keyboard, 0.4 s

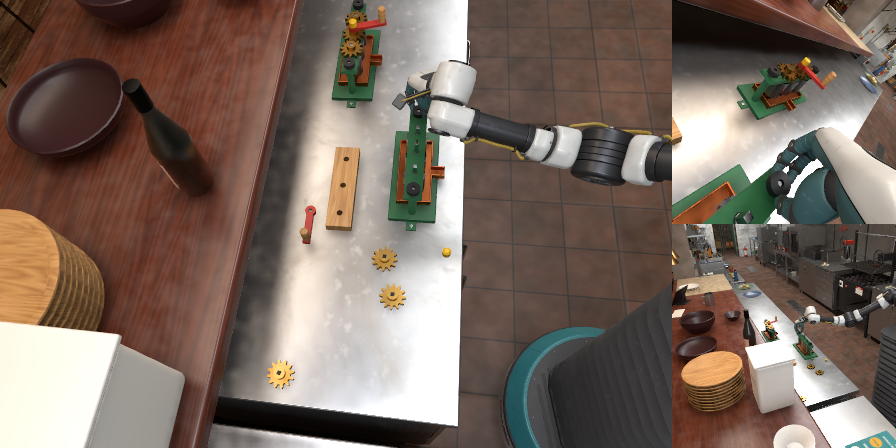R 92 954 757, 0 100 1, -33 -1 95, 16, tips 7 32 123, 25 64 125, 4 62 124, -10 43 56, -22 42 51. Base. Camera 1078, -10 89 44, 99 11 0

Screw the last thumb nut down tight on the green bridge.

> a1 w1 z13 thumb -18 -34 10 index 4 20 5 middle 0 22 6 ring 0 0 1
